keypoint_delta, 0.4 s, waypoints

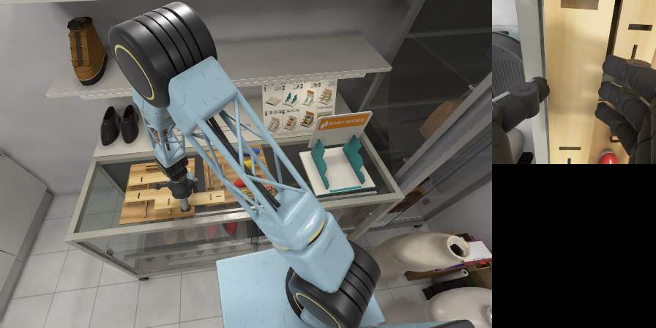R -250 878 466, -1 100 3, -13 -3 99, 52, tips 0 -39 175, 30 37 178, 0 37 178, -30 36 178. Base. Head -12 53. Camera 1870, 0 80 60, 100 0 0

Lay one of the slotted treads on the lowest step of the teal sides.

R648486524501499514504500484t500526492i500486497m500486497r500485496
